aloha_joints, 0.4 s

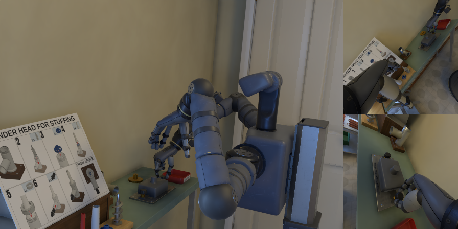R joints 118 46 -128 118 -96 32 -154, 493 -114 49, 0 0 -100, 66 75 0, 10, tips 15 29 124, 16 64 125, 6 44 64, -10 41 57, -21 41 52. L joints 97 98 -31 128 123 -105 23, 250 349 317, 0 0 -100, -94 34 0, 96, tips 15 12 123, 21 -106 124, 4 -106 125, -13 -107 122, -28 -104 102. Torso joints 620. Base. Camera -262 1520 669, 40 -90 -19, -90 -42 7
[1.697, 1.711, -0.535, 2.229, 2.154, -1.824, 0.408, 1.00, 0.015, 0.012, 0.123, 0.021, -0.106, 0.124, 0.004, -0.106, 0.125, -0.013, -0.107, 0.122, -0.028, -0.104, 0.102, 2.058, 0.796, -2.226, 2.052, -1.683, 0.556, -2.689, 0.10, 0.015, 0.029, 0.124, 0.016, 0.064, 0.125, 0.006, 0.044, 0.064, -0.010, 0.041, 0.057, -0.021, 0.041, 0.052, 0.620, 0.000, 0.000, 0.000]

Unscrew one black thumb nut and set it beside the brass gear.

[1.697, 1.708, -0.533, 2.227, 2.154, -1.827, 0.409, 1.00, 0.015, 0.012, 0.123, 0.021, -0.106, 0.124, 0.004, -0.106, 0.125, -0.013, -0.107, 0.122, -0.028, -0.104, 0.102, 2.047, 0.806, -2.202, 2.049, -1.678, 0.570, -2.697, 0.00, 0.016, 0.047, 0.119, 0.018, 0.047, 0.119, 0.006, 0.045, 0.062, -0.010, 0.041, 0.057, -0.021, 0.041, 0.052, 0.619, 0.000, 0.000, 0.000]
